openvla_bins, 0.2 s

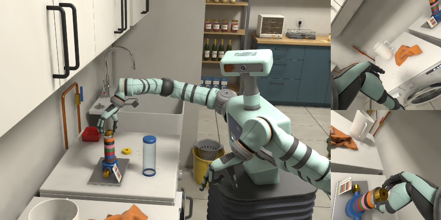R -241 90 1525, -2 93 36, -82 19 -54, 37, tips 13 15 105, 20 65 105, 6 63 105. L 151 219 1021, -2 93 35, 99 -3 16, 61, tips 13 10 103, 13 -89 104, 5 -37 63. Base. Camera 832, 2 -93 -36

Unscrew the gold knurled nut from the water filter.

129 129 128 125 206 157 115 128 128 128 128 127 128 128 128 128 128 128 128 128 128 128 192 128 128 128 128 128 128 128 128 128 128 128 128
